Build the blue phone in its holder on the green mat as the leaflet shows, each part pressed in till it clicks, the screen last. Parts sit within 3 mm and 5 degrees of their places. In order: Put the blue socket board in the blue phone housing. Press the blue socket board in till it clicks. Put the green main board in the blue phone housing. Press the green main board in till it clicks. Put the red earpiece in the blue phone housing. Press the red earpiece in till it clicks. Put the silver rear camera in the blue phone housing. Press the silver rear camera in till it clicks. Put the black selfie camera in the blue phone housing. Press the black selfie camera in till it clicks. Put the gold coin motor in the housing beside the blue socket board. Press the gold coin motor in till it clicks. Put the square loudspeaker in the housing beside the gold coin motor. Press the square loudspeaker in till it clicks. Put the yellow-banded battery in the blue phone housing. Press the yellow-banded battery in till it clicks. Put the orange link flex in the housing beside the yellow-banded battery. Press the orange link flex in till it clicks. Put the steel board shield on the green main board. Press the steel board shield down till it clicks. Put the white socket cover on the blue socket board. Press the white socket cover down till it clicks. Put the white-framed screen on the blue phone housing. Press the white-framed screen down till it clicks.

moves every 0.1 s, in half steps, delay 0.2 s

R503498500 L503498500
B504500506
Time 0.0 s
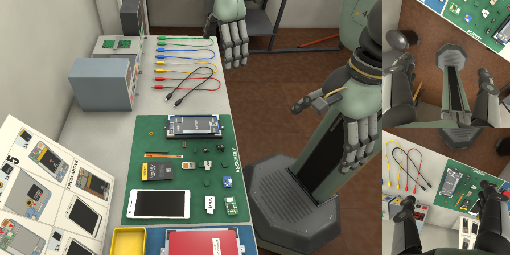C549 R522589393499600500544501410126t500425645i523574647m500574647r477574647e534497465 L568593326500600500455500589126t500576645i523426647m500426647r477426647e616498274

B515499520
B527499536
L494504495 B534499544
R493504493 B531499541
B521499528
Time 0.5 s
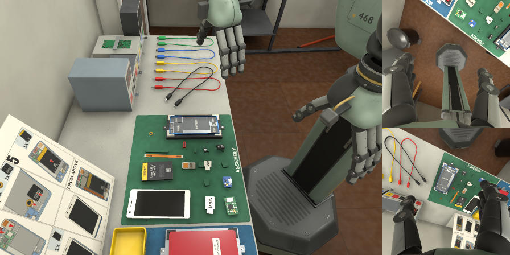C549 R516589382499600500551500414126t500425645i523574647m500574647r477574647e525497457 L567593319500600499448500586126t500576645i523426647m500426647r477426647e617498271

hold
hold
hold
hold
hold
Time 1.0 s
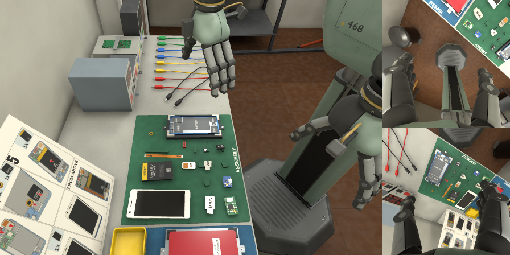C549 R511588370499600500557501418126t500425645i523574647m500574647r477574647e512497443 L566593310500600500443500582126t500576645i523426647m500426647r477426647e620498265

hold
hold
hold
hold
hold
